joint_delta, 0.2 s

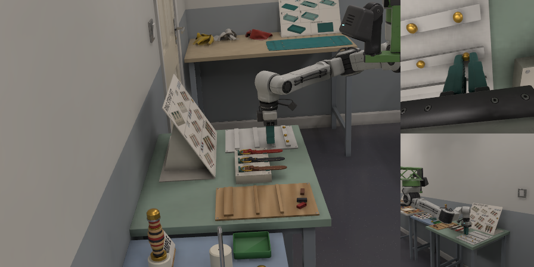R joints 67 74 -99 116 72 -89 39, 790 -119 23, 0 0 -100, -21 98 0, 11. Torso joints 357. Base. Camera 489 1775 805, 27 -89 -36, -96 -26 -9

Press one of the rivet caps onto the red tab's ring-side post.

R495509516507515489507489
